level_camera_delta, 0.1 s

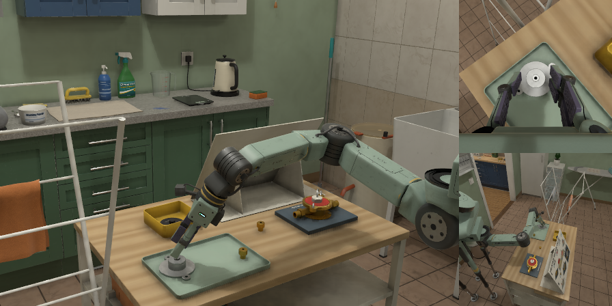R -107 610 1121, -51 86 4, 9 0 100, 53. Base. Camera 681, 1 31 95, 100 -3 0

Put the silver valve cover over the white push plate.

R500508500 B500500500
